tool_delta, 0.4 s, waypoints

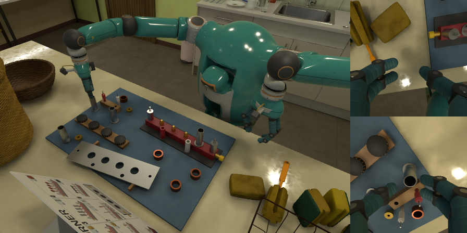R -356 569 775, 1 100 1, -39 0 92, 34, tips 0 -26 145, 12 25 147, -12 25 146. L 267 493 474, 0 100 0, -69 0 73, 32, tips 0 25 145, 12 -24 147, -12 -24 147. Base. Camera 683, 2 67 74, 100 -2 0

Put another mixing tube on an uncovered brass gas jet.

R500501534500501500499t500500500i500500500m500500500 L500500500500500500501t500500500i500500500m500500500 B500500500
